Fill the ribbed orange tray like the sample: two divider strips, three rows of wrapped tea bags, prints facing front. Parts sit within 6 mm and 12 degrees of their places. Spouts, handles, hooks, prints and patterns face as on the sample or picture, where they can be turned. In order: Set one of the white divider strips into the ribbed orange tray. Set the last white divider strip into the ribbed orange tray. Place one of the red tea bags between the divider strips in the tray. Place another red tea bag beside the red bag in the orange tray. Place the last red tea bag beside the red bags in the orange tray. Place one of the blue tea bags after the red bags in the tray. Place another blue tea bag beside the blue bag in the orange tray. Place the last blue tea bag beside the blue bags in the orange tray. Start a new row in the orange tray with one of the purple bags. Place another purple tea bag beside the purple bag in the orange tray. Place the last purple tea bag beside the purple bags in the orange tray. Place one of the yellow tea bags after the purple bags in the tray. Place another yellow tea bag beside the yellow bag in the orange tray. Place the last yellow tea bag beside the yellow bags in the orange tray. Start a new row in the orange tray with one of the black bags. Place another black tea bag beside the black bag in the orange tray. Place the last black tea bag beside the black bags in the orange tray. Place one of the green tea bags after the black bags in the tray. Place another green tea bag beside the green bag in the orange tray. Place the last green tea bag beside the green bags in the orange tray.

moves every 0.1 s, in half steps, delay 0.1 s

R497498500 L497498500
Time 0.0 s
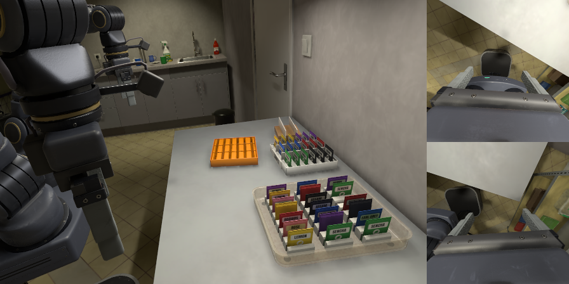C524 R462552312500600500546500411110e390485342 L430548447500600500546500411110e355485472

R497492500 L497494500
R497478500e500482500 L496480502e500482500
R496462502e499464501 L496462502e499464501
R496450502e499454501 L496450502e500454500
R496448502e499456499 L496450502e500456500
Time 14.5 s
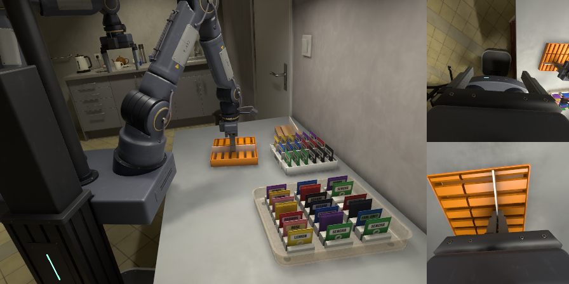C524 R509615479500600504491504401010e492484452 L410533511500600500599500486110e346470465

hold
hold
hold
R498482496
R498452496
R507434501501494499500
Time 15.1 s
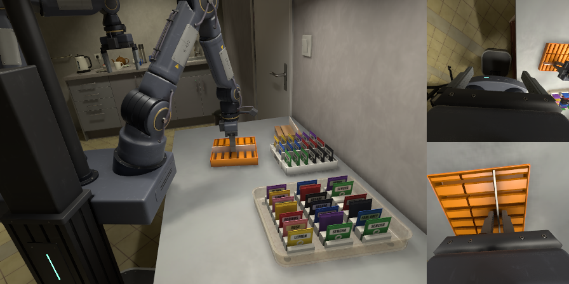C524 R509613479500600504491504401017e490481449 L410533511500600500599500486110e346470465

R523434511500484497500
R539452520498474496500
R551476531498466496500
R555496535498462496500
R558502535500462494500
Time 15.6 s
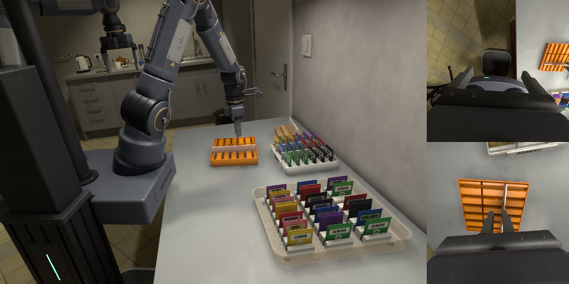C524 R519601484502600504512504401017e489480445 L410533511500600500599500486110e346470465

R556502533501464496500
R558502535501462496500
R556502533503462494500
R555500535503462494500
R555500535503464494500
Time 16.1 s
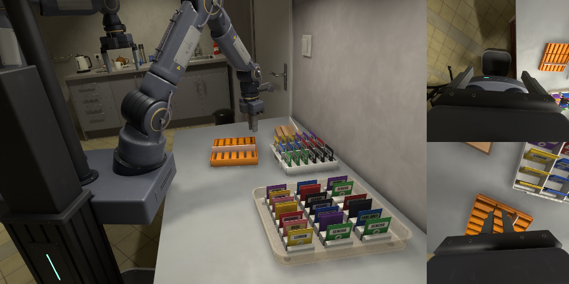C524 R535602494505600506546503411017e497487450 L410533511500600500599500486110e346470465

R556502536503462494500
R559502536503462494500
R558500535503462494500
R555500535503464494500
R556500536504462496500
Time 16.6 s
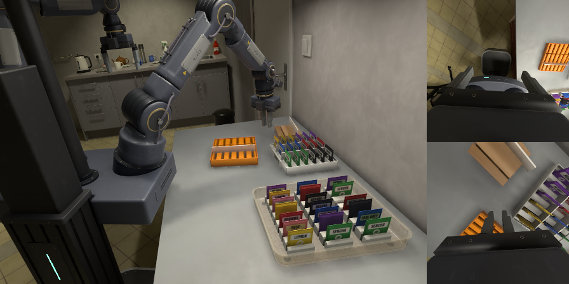C524 R551603504506599510574502433017e506496454 L410533511500600500599500486110e346470465

R554502536504462496500
R555502535505462494500
R556500536504462496500
R556500536506464497500
R554500536506464497500
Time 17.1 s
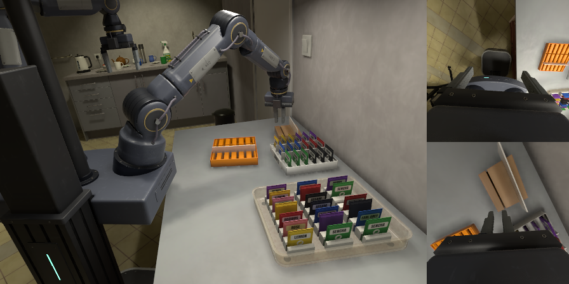C524 R566604513505599515593501462017e514509457 L410533511500600500599500486110e346470465

R554500536506462497500
R551500534506466497500
R541500527506472497500
R525498518503482497500
R510498507501492499500
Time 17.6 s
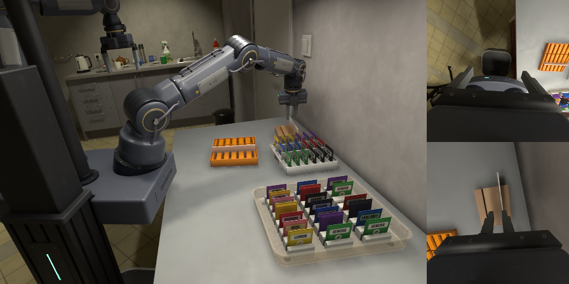C524 R579604522501598521600500491017e520527462 L410533511500600500599500486110e346470465

hold
R497496497
hold
hold
R501510499
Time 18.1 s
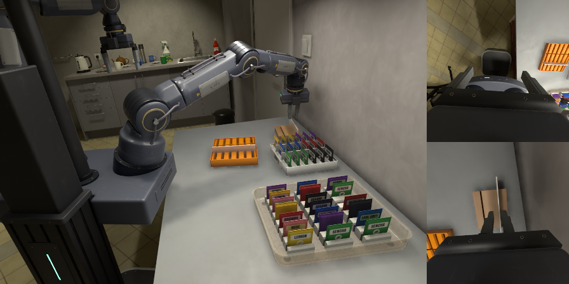C524 R580604523501598521600500493017e520527462 L410533511500600500599500486110e346470465

R503524497
R501534496
R500534497500500500497
R499530499
R499520499
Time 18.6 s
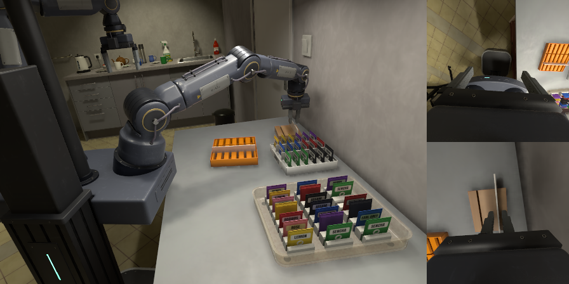C524 R581612522501598521600501493017e521533463 L410533511500600500599500486110e346470465

R497508497
hold
hold
R497498500501500499485
hold
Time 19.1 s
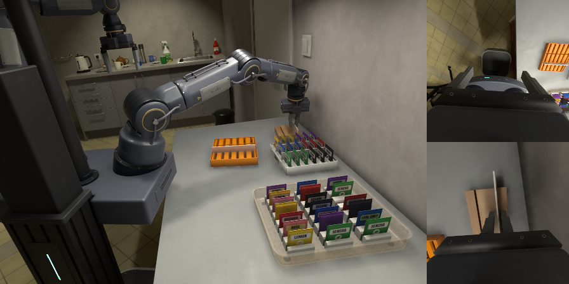C524 R581614522501598521600500493007e521533463 L410533511500600500599500486110e346470465

hold
hold
hold
hold
R497466497
R497434497
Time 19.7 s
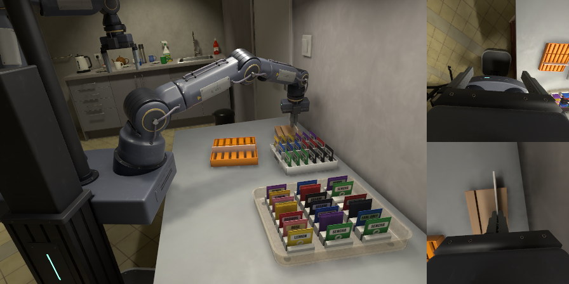C524 R581613522501598521600500493001e521532463 L410533511500600500599500486110e346470465

R491408495500504500500
R481408491500510500500
R466430487500522500500
R450466480500532500500
R443490476500538500500
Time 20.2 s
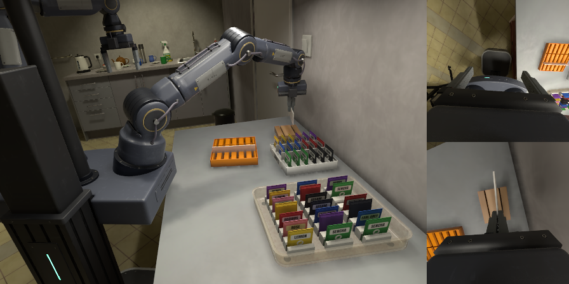C524 R574594520505598521598500478001e516513458 L410533511500600500599500486110e346470465

R443496474500538500500
R441496475499538501500
R441496475499538501500
R443498476500538500500
R443498476500536500500
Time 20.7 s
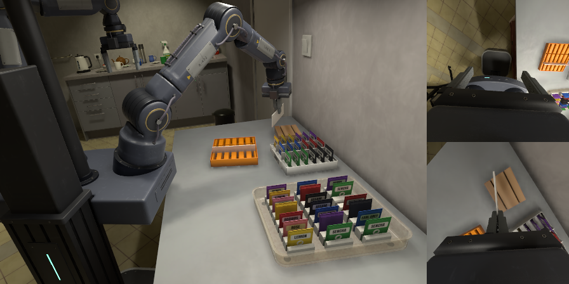C524 R559594514512598517584500445001e506497454 L410533511500600500599500486110e346470465

R443498476500536500500e469464490
R441496475500538500500
R444498475500538500500
R443498476500538500500
R441498475500538500500
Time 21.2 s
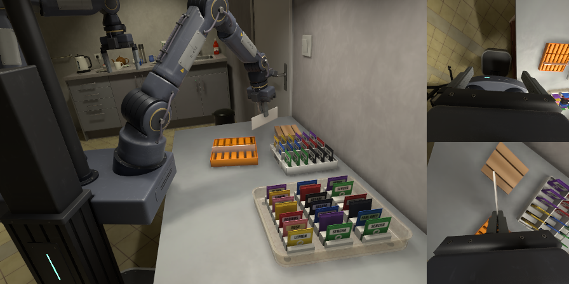C524 R544594508517598512560500420001e496487453 L410533511500600500599500486110e346470465

R441496475500538500500
R444496475500538500500
R443498476500536500500
R441498475501538501500
R441498475500538500500
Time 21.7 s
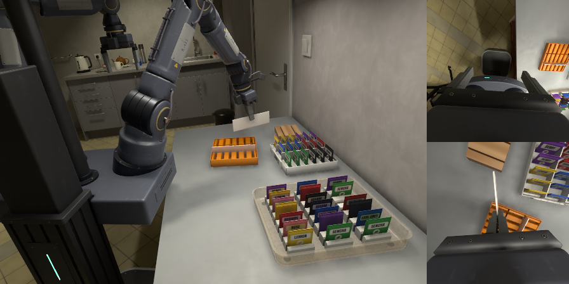C524 R529594502521598506528500404001e486481452 L410533511500600500599500486110e346470465

R443498474499538501500
R443502476499538501500
R443518476500538500500
R447534478500534500500
R466548484500522500500
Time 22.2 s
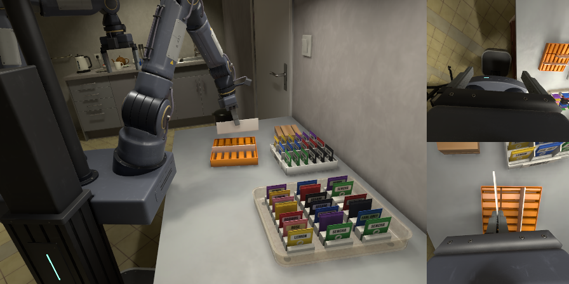C524 R514598496521598499495500400001e479478455 L410533511500600500599500486110e346470465

R486554492
R497534497
R499510499
hold
hold
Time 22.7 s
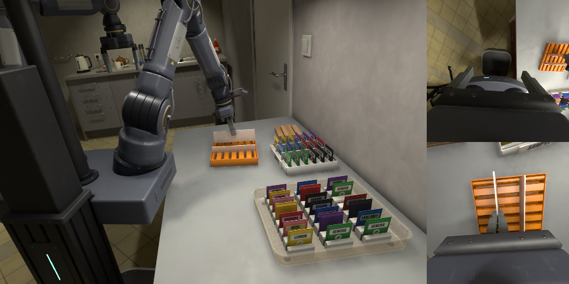C524 R512606495521598498491500400001e479481461 L410533511500600500599500486110e346470465

hold
R496502499
R493506499
R496508499
R497508500
R499510499
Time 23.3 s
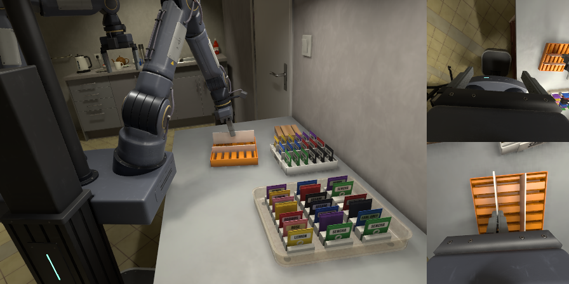C524 R511607495521598498491500400001e479482463 L410533511500600500599500486110e346470465

R497510497
R499510499
R499508499
R499510499
R499510499497502500500
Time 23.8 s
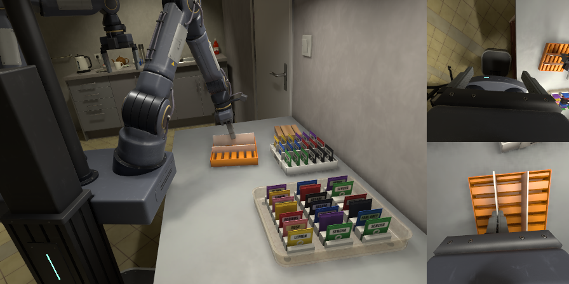C524 R511610496521598498491500400001e479484466 L410533511500600500599500486110e346470465

R499510499494502500500
R499508499
R499510499497500500500
R499510499497500500500
R499510499
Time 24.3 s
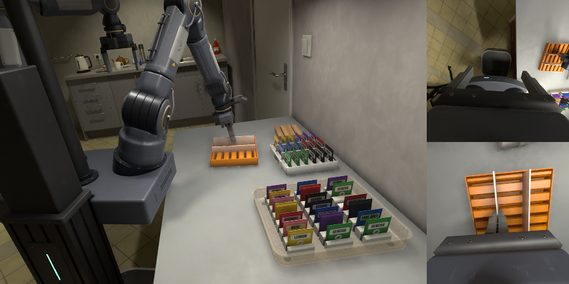C524 R511614496521598494490496401001e480486469 L410533511500600500599500486110e346470465

R499508499
R499508499500502500500
R499498499500500500500
R499498499500500500500
hold
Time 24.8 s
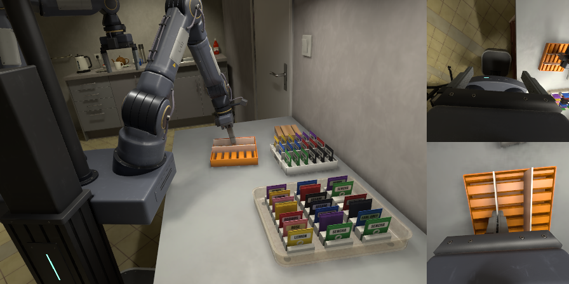C524 R511615496520598494490496401001e480487470 L410533511500600500599500486110e346470465

hold
hold
hold
R499498499500500500516
hold
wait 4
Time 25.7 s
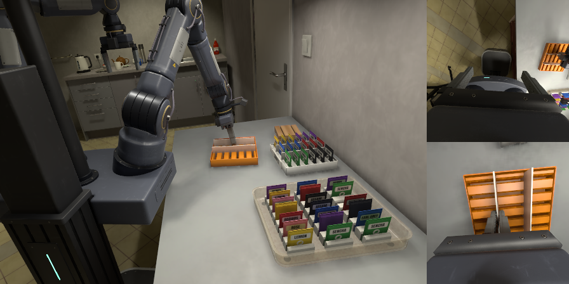C524 R511615496520598494490495401017e480487470 L410533511500600500599500486110e346470465

R499494499
R499470499
R500442497
R509430476
R524438448500498503500
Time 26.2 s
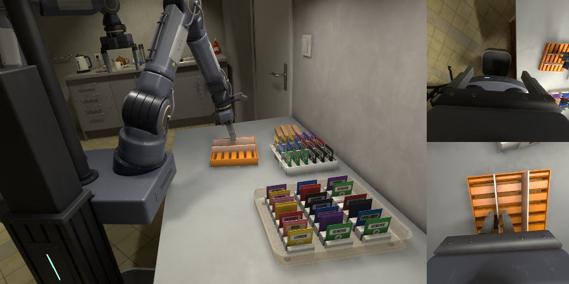C524 R512607495520598494490496401017e479481461 L410533511500600500599500486110e346470465

R534462422502496504500
R542484405502494507500
R545498399502494507500
R545502399500496506500
R543502401500496506500
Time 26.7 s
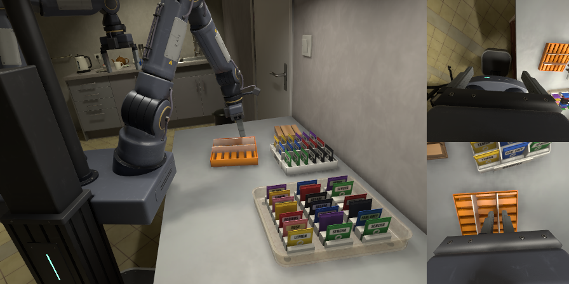C524 R522600473516599496494497400017e484477442 L410533511500600500599500486110e346470465

R543500401502494504500
R545500397502494504500
R543500401500494506500
R545500399500494506500
R545500399500494506500
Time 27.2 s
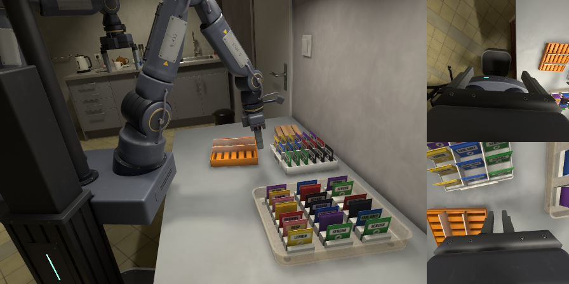C524 R534601446510599498499498400017e488477432 L410533511500600500599500486110e346470465

R545500397500494506500
R543502398500494506500
R543502398500494506500
R545500397500494506500
R545500397502494507500
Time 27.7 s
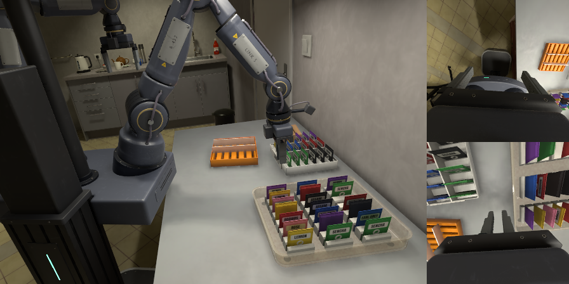C524 R546602419505600499504499400017e497482427 L410533511500600500599500486110e346470465

R542500400500494506500
R535500415500496503500
R527500433500498503500
R514498461500498503500
R504498484
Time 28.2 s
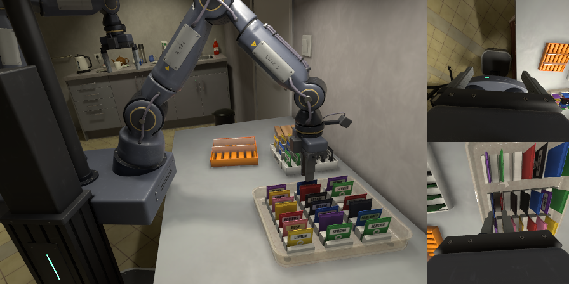C524 R556602397500600500507500400017e505489422 L410533511500600500599500486110e346470465

hold
hold
hold
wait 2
R499500501
hold
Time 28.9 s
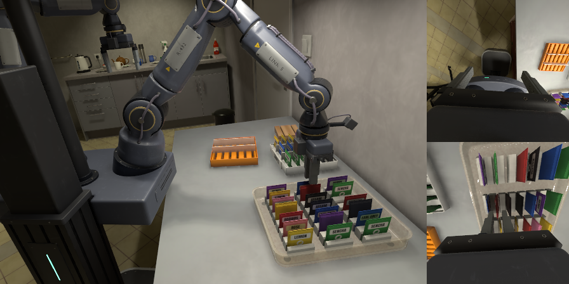C524 R556602396500600500508500400017e505489422 L410533511500600500599500486110e346470465

hold
hold
R499524499
R500546497500500500497
R500548497
R500530497
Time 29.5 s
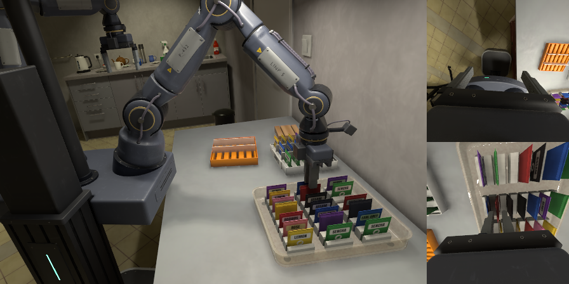C524 R556609396499600500508500400017e510493421 L410533511500600500599500486110e346470465

R497514497
hold
hold
R499498499500500500497
hold
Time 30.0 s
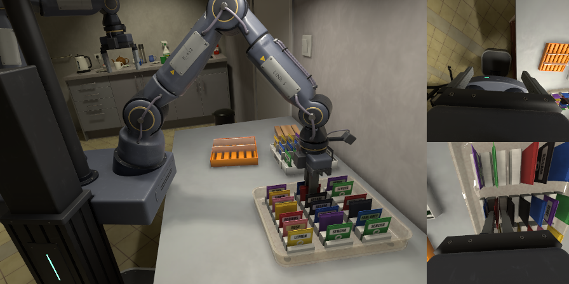C524 R556612396500600500508500400011e511495421 L410533511500600500599500486110e346470465

R499498499500500500497
hold
R497498500501500499497
hold
hold
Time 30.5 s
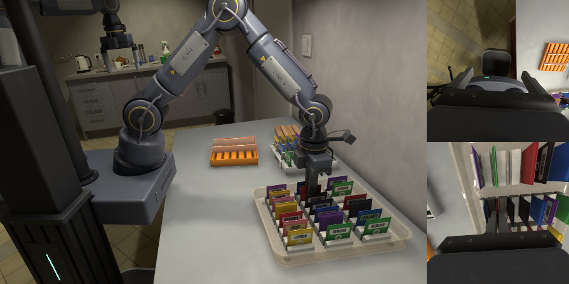C524 R556612396500600500508500400004e510494421 L410533511500600500599500486110e346470465

hold
hold
R499498499500500500507
hold
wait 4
R499468499
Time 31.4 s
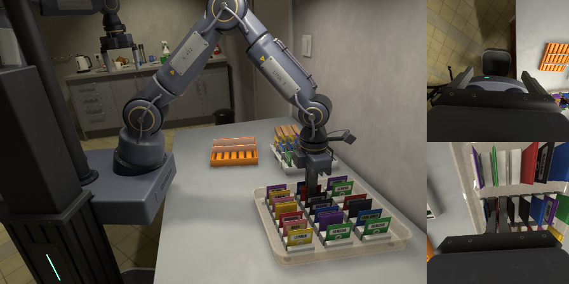C524 R556612396500600500508500400004e511494421 L410533511500600500599500486110e346470465

R497434500
R496408504500498500500
R492404514500494500500
R484430543500480500500
R475468567500468500500
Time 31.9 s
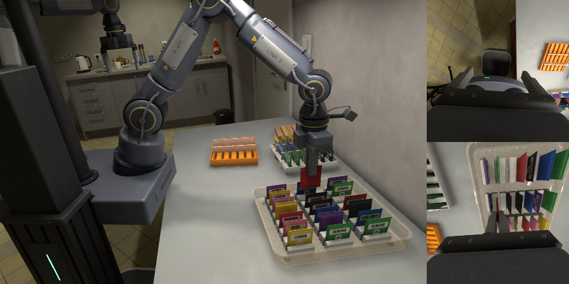C524 R556593399501600500512500401004e498483423 L410533511500600500599500486110e346470465

R470490582500464500500
R470498584500462500500
R470500584500460500500
R470502584501462501500
R470502584501462501500
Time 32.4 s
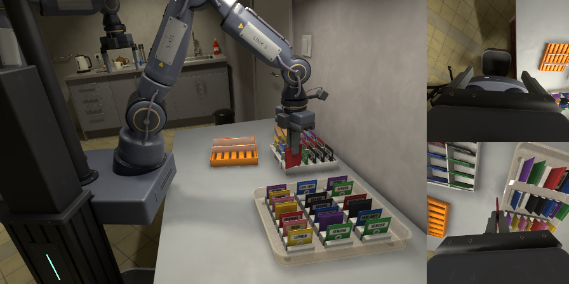C524 R549591421500600500545500411004e491478426 L410533511500600500599500486110e346470465

R470502584500462500500
R472500583500462500500
R469500583500462500500
R469500583501462501500
R469500583501462501500
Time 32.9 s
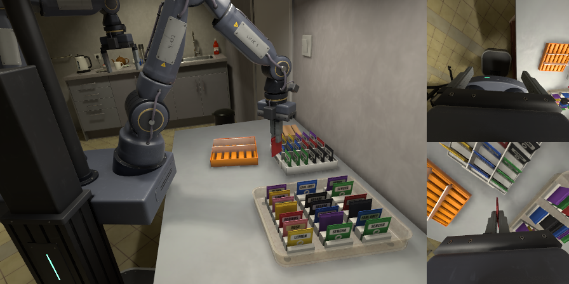C524 R541591444500600500574500432004e489477428 L410533511500600500599500486110e346470465

R470500582500462500500
R470500582501462499500
R470500584501462499500
R470500584500462500500
R470500584500462500500
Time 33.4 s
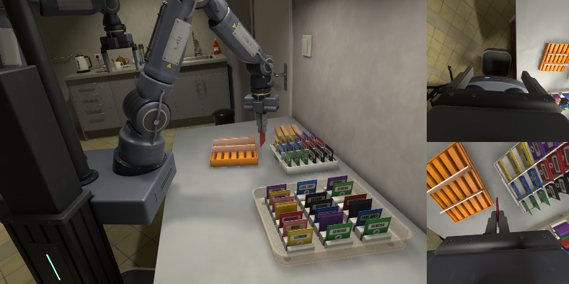C524 R534592467500600500593500462004e491478433 L410533511500600500599500486110e346470465

R470500579503464500500
R474500569503468500500e516514521
R480500550500476500500
R488500527500486500500
R495498509
